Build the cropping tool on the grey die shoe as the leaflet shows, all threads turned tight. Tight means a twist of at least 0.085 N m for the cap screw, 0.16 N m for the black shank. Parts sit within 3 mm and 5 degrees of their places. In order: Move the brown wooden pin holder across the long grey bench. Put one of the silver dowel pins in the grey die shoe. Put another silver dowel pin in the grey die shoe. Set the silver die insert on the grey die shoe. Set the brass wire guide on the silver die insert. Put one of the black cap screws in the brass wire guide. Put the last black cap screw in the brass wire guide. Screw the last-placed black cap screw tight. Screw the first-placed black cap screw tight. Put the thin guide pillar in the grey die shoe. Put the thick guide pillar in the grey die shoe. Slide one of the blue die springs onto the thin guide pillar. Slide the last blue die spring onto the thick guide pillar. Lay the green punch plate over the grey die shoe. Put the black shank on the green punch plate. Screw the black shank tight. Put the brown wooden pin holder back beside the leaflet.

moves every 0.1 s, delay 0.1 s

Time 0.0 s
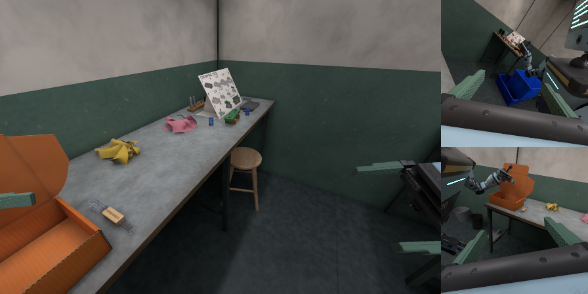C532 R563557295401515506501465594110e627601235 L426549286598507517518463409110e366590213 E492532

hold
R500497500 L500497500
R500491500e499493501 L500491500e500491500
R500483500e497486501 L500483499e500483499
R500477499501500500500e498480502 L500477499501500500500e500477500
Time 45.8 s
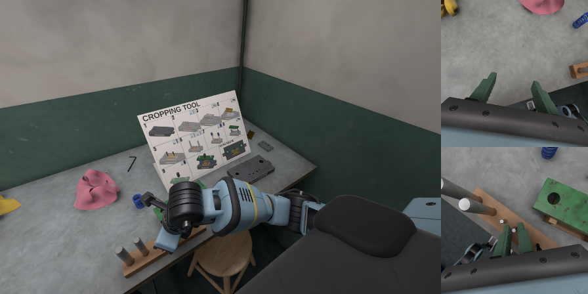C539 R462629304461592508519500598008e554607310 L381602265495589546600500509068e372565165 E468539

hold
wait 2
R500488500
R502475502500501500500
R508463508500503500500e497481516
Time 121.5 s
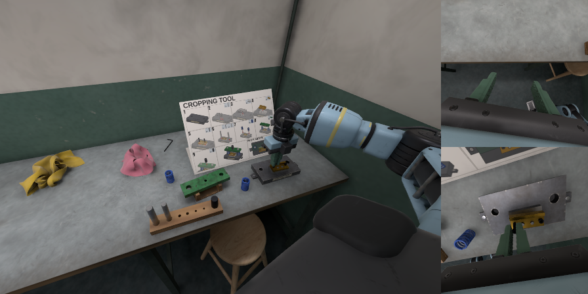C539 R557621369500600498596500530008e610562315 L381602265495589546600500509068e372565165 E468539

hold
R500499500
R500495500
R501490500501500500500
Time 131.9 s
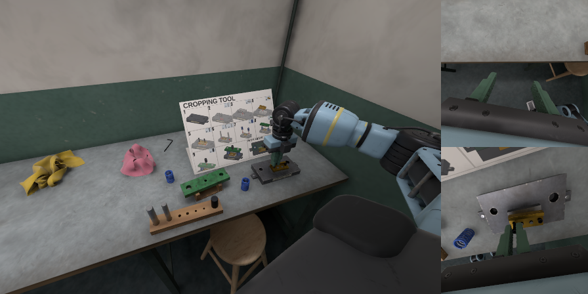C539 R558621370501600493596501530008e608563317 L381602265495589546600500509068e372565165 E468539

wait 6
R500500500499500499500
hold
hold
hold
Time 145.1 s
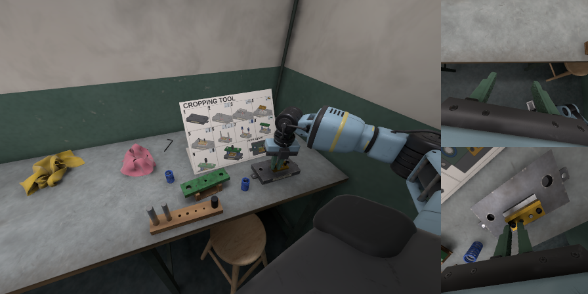C539 R558624367500600500600500505012e612563314 L381602265495589546600500509068e372566165 E468539

R503500502500448500500
R502500502500455500487
R500500500500491500500
R499500499500530500500e500497501
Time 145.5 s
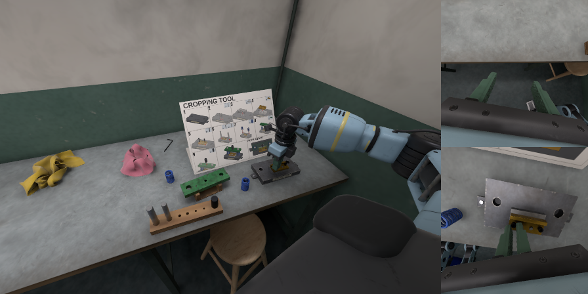C539 R559624368500600500571500571008e613563314 L381603265495589546600500509068e372566165 E468539

R498500498500548500500
R497500499500551500500
R497500499500551500500
R497500500500544500510
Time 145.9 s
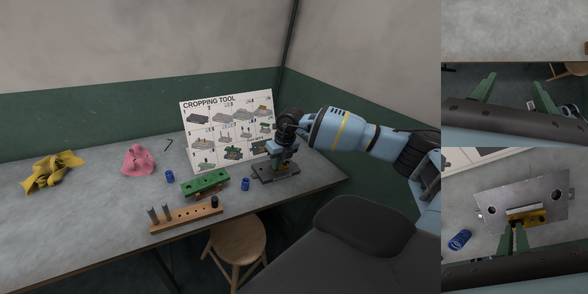C539 R558624367500600500599500511007e612562314 L381602265495589546600500509068e372565165 E468539

R500500500500509500505
R502500500500470500500
R503500500500452500500
R503500501500449500500
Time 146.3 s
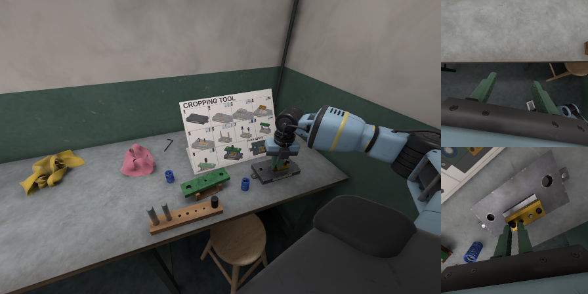C539 R558624367500600500600500506012e612563314 L381602265495589546600500509068e372565165 E468539

R503500501500449500500
R502500501500456500487
R500500500500492500500
R498500499499530500500
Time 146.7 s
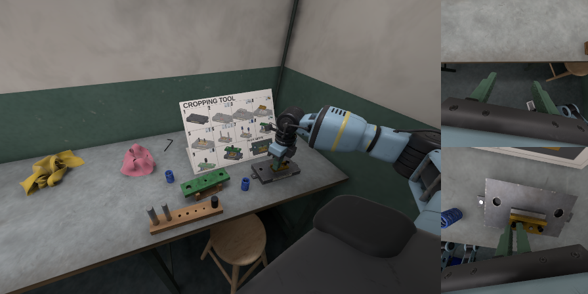C539 R559623368500600500571500571008e613562313 L381602265495589546600500509068e372565165 E468539

R497500499500547500500e499499501
R497500499500551500500
R497500500500551500500
R497500500500544500510
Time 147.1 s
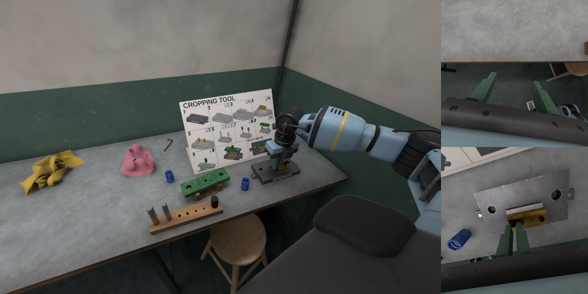C539 R558624367500600499599500511008e612563314 L381602265495589546600500509068e372565165 E468539

R500500500500508500505
R502500500500470500500
R503501501500453500500
R503501501500449500500
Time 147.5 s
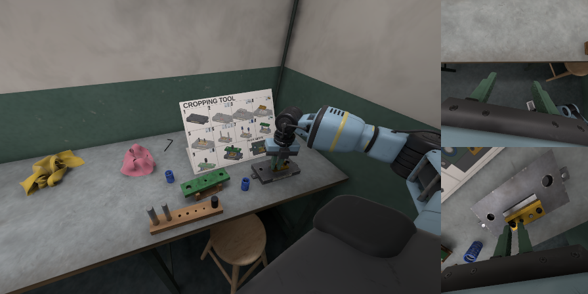C539 R558624367500600500600500506013e612563314 L381602265495589546600500509068e372565165 E468539

R503500501500449500500
R502500501500456500487
R500500500500491500500
R498500499500530500500e500498500
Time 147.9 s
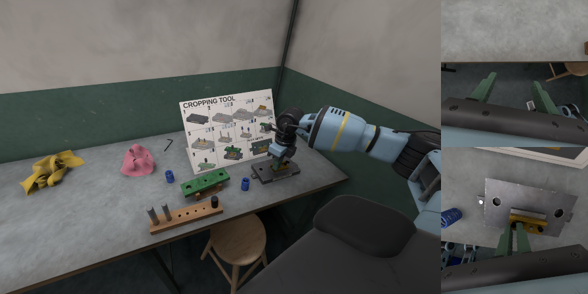C539 R559624368500600500571500571009e613563313 L381602265495589546600500509068e372565165 E468539

R497500499500548500500
R497500499500551500500
R497500500500551500500
R497500500500547500500
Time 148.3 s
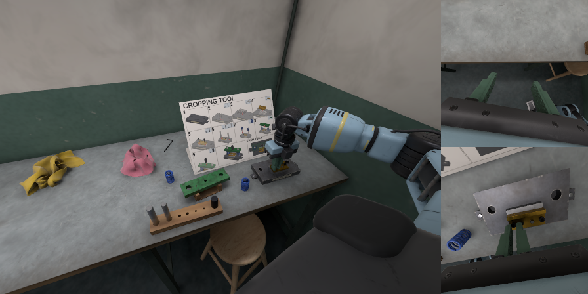C539 R558624367500600499598500520008e612563314 L381603265495589546600500509068e372566165 E468539

R498500500500530500500
R499500500500511500500
hold
hold
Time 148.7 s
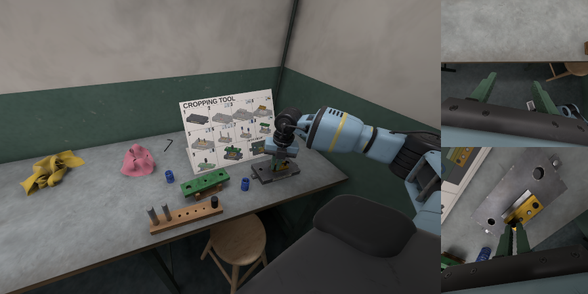C539 R557624367500600499597500475008e612564314 L381603265495589546600500509068e372566165 E468539

R501500500500479500510
R503500500500457500504
R503500501500449500500
R503500501500449500500
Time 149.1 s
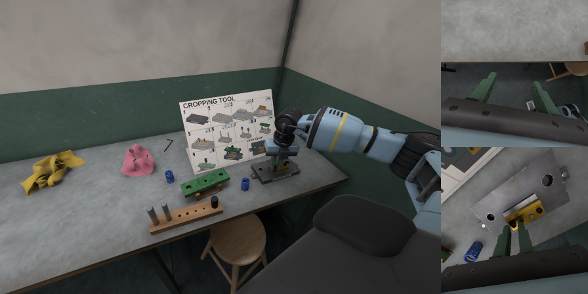C539 R558624367500600499600500506012e612563314 L381603265495589546600500509068e372566165 E468539

R503500501500450500500
R502500502500457501487e502495500
R501500501500491501500
R499500499500529500500
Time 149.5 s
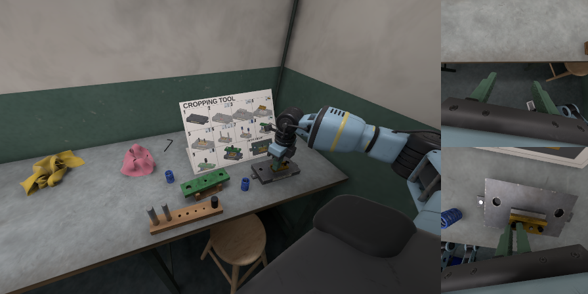C539 R559624368500600499571501570008e613562314 L381602265495589546600500509068e372566165 E468539

R498500499500548499500
R497500499500552499500
R497500500500551500500
R497500500500544500510
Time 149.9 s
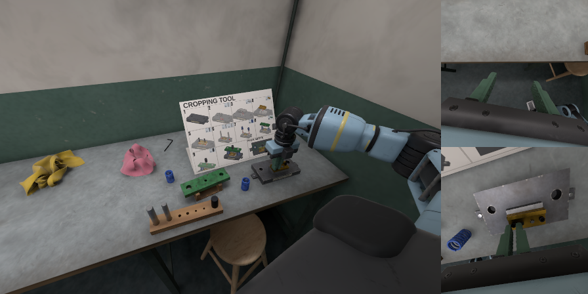C539 R558624367500600499599500510007e612563314 L381602265495589546600500509068e372565165 E468539

R500500500500508500505
R502500500500470500500
R503500501500452500500
R503500501500449500500
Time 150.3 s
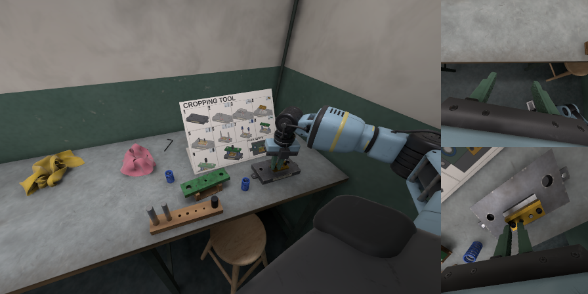C539 R558624367500600499599500515012e612563314 L381602265495589546600500509068e372565165 E468539

R503500502500449501500
R502500501500456501487
R500500500500492500500e501495500
R499500499500530499500
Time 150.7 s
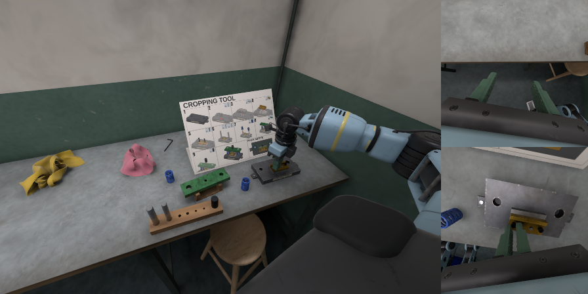C539 R559624368499600499571501571008e613563313 L381602265495589546600500509068e372565165 E468539

R498500499500548500500
R497500499500551500500
R497500499500551500500
R498500500500544500510
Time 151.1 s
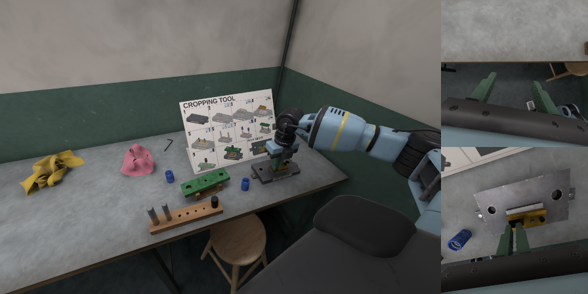C539 R558624367499600500599501510007e612562314 L381602265495589546600500509068e372565165 E468539

R500500500500508500505
R502500500500470500500
R503500500500452500500
R503500501500449500500
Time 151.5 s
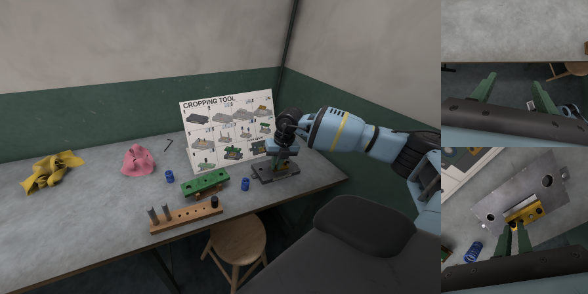C539 R558624367499600500600501506012e612563314 L381602265495589546600500509068e372565165 E468539

R503500502500449500500
R502500502500456500487
R500500500500491500500
R499500499500530500500
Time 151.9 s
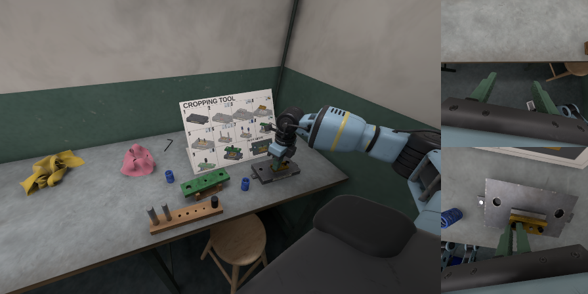C539 R559624368500600499570501572008e613563314 L381602265495589546600500509068e372565165 E468539

R498500498500548500500
R498500499500551500500e499498501
R497500499500551500500
R498500500500544500510
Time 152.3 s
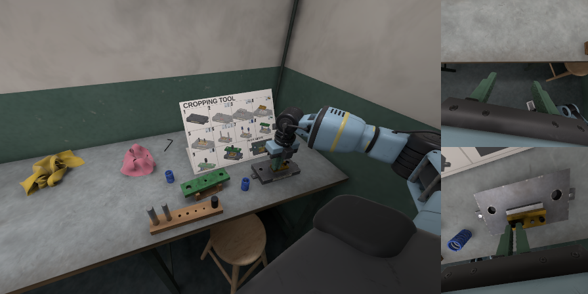C539 R558624368499600500598501520007e612563314 L381602265495589546600500509068e372565165 E468539

R500500500500508500505
R502500500500470500500
R502500500500452500500
R503500501500449500500
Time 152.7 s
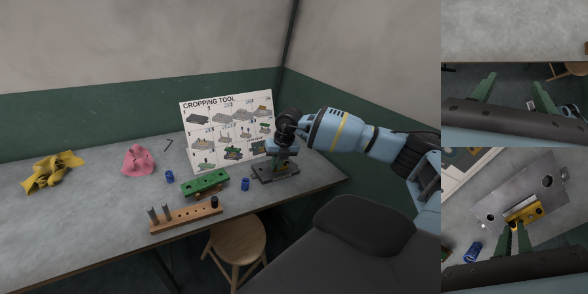C539 R558624368499600500600501506012e612563314 L381603265495589546600500509068e372566165 E468539

R503500502500449500500
R502500502500456500487
R500500500500492500500
R499500499500530500500
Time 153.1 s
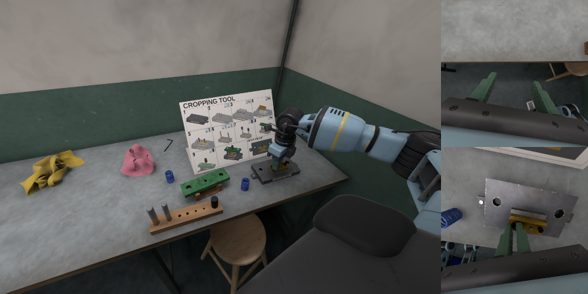C539 R559624368500600500570501572008e612563314 L381603265495589546600500509068e372566165 E468539

R498500498500548500500
R497500499500551500500e500497501
R497500499500551500500
R498500500500544500510
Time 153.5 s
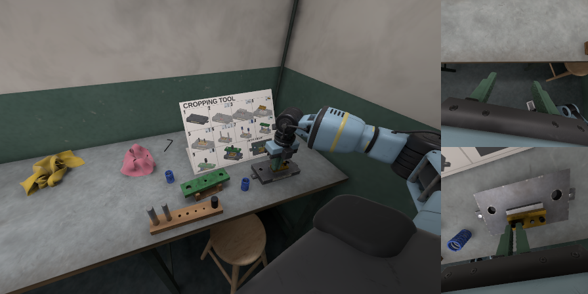C539 R558624367499600500599501510007e612562314 L381603265495589546600500509068e372566165 E468539

R500500500500508500505
R502500500500470500500
R503500500500452500500
R503500501500449500500
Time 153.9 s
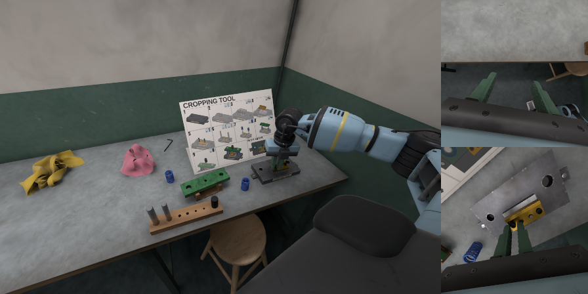C539 R558624367500600500599500515012e613562314 L381602265495589546600500509068e372565165 E468539

R502500502500449500500
R502500502500456500487
R500500500500492500500
R499500499500530500500
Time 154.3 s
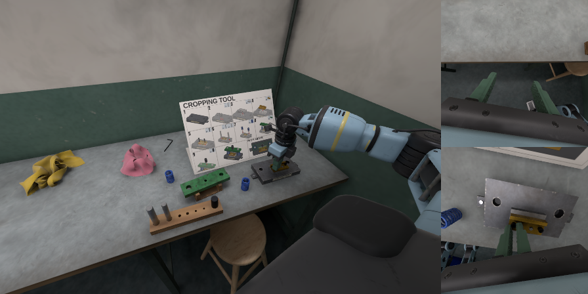C539 R559624368500600500571500571009e613562314 L381602265495589546600500509068e372565165 E468539

R498500499500548500500
R497500499500551500500
R497500500500551500500
R497500500500544500510
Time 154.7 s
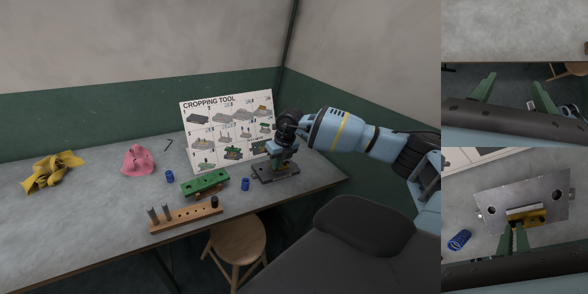C539 R558624367500600500598500520008e612563314 L381602265495589546600500509068e372565165 E468539

R500500500500509500504e500497501
R502500500500470500500
R503499500500452500500
R503500501500449500500
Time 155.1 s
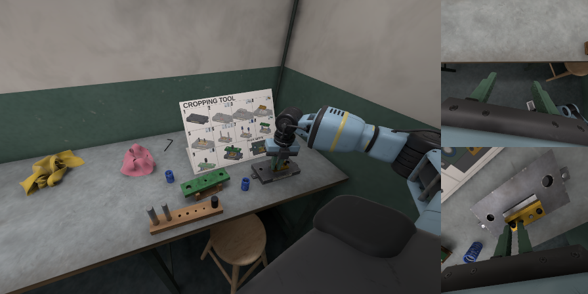C539 R558624367500600500599500515012e613562314 L381602265495589546600500509068e372565165 E468539

R503500502500449500500
R502500502500456500487
R500500500500492500500
R499500499500530500500
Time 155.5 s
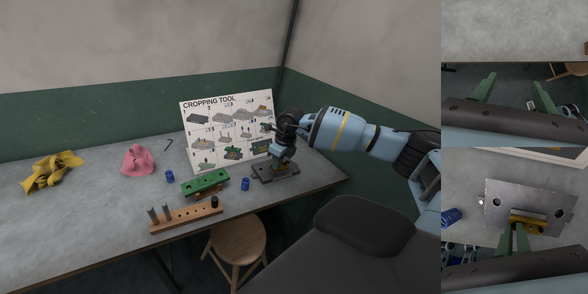C539 R559624368500600500570501572008e613562314 L381602265495589546600500509068e372565165 E468539

R498500499500548500500
R497500499500551500500
R497500499500551500500e499499501
R497500500500547500500
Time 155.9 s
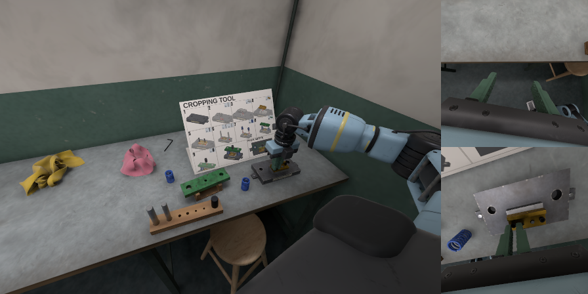C539 R558624367500600500599501511008e612563314 L381602265495589546600500509068e372565165 E468539

R498500500500530500500
hold
hold
hold
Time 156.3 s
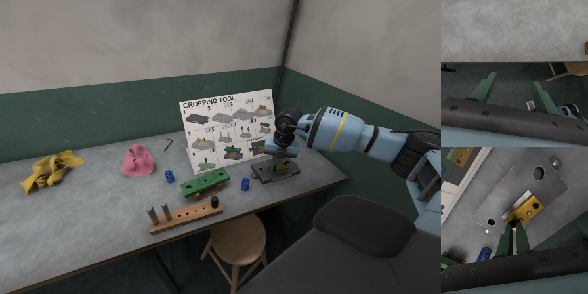C539 R557624367499600500597500475008e612563314 L381602265495589546600500509068e372565165 E468539

R502500500500479500510
R503500500500457500505
R503500500500450500500
R503500501500449500500
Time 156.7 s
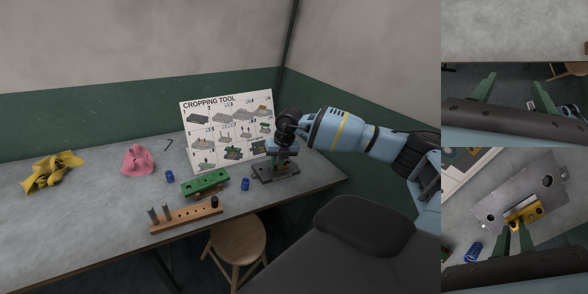C539 R558624367500600500599501515013e612562314 L381602265495589546600500509068e372565165 E468539

R503500501500449500500
R502500501500456500487
R500500500500492500500
R499500499500530500500
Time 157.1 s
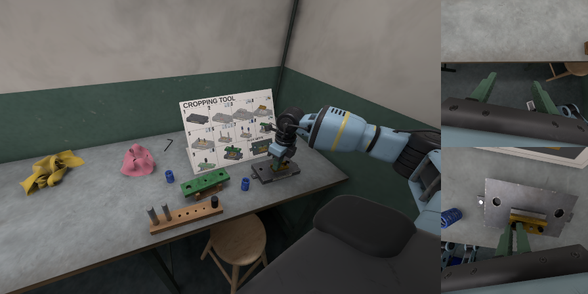C539 R559624368500600500570500572008e613562313 L381602265495589546600500509068e372565165 E468539

R498500499500547500500e499498501
R497500499500550500500
R497500500500551500500
R497500500500544500510
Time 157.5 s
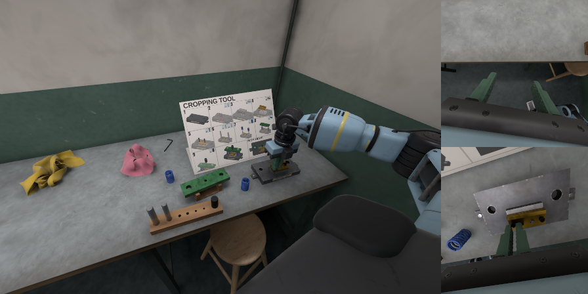C539 R558624367500600500599500511007e612563314 L381603265495589546600500509068e372566165 E468539

R500500500500509500505
R502500500500470500500
R503500501500452500500
R503500501500449500500
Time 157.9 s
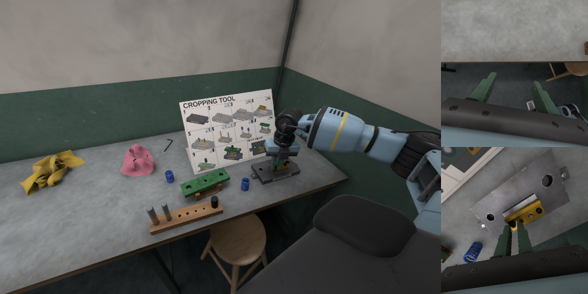C539 R558624367500600500599500515012e612563314 L381603265495589546600500509068e372566165 E468539

R503500501500450500500
R502500501500456500487
R500500500500491500500
R498500499500529500500
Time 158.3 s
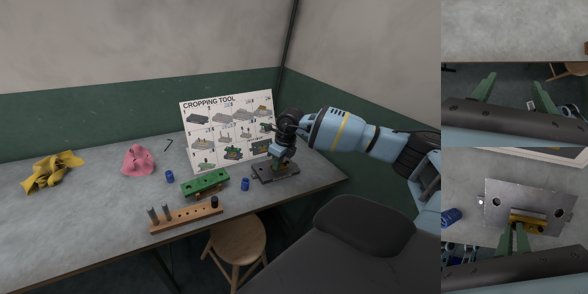C539 R559624368500600500571500570008e613563314 L381603265495589546600500509068e372566165 E468539

R497500499500548500500e499498501
R497500499500551500500
R497500500500551500500
R497500500500544500510
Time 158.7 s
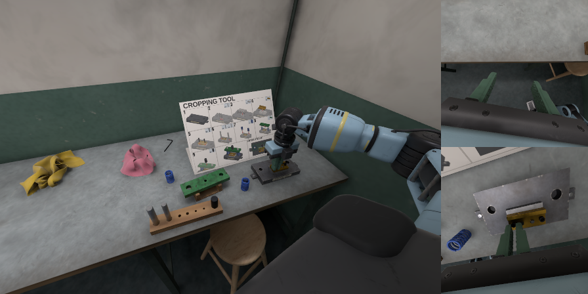C539 R558624367500600499598500520007e612562314 L381603265495589546600500509068e372566165 E468539

R500500501500509500505
R502500500500470500500
R503500500500452500500
R503500501500449500500
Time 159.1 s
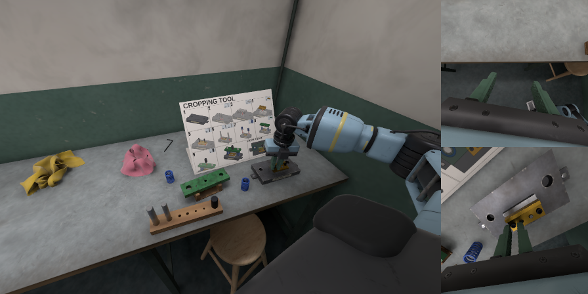C539 R558624367500600499599500515012e612563314 L381603265495589546600500509068e372566165 E468539

R503500502500449500500
R502500502500456500487
R500500500500492500500
R499500499500530500500
